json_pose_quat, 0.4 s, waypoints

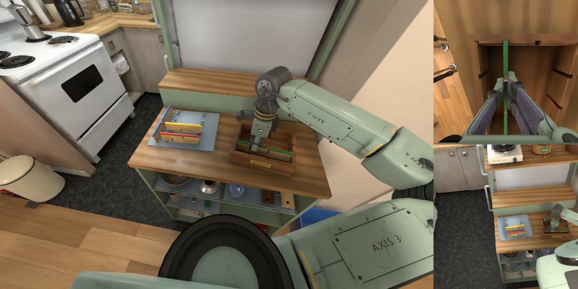R 617 -94 63, 0 0 -100, 98 -20 0, 5. Camera 233 8 513, 64 7 -77, 11 -99 0
{"arm": {"position": [0.617, -0.094, 0.063], "rotation": [0.003, 0.773, 0.634, 0.001], "gripper": 0.005}}

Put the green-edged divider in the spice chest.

{"arm": {"position": [0.617, -0.094, 0.055], "gripper": 0.000}}
